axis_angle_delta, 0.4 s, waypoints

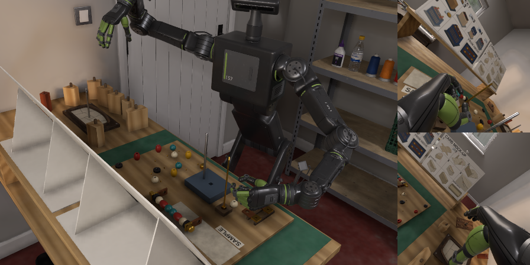R 419 -364 401, 0 0 -100, 100 0 0, 96, tips 15 -12 123, 21 106 124, 4 106 125, -13 107 122, -28 104 102. L 558 283 142, -2 -100 -5, -100 2 -2, 11, tips 17 -28 106, 17 -65 108, 6 -43 74, -10 -40 66, -22 -39 59. Base. Camera 1345 712 817, -70 -51 -50, -61 79 5

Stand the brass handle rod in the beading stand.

right position: -0.1 0.0 0.1; rotation: -0.23 0.95 -0.23 0.1
left position: 0.2 -2.9 -1.0; rotation: -0.90 0.40 -0.17 0.6; gripper: 1.1; thumb: 0.0 0.0 0.0; index: 0.0 0.0 -0.1; middle: 0.0 0.0 0.0; ring: 0.0 0.0 0.0; little: 0.0 0.0 0.0
base: 0.0 0.0 0.0
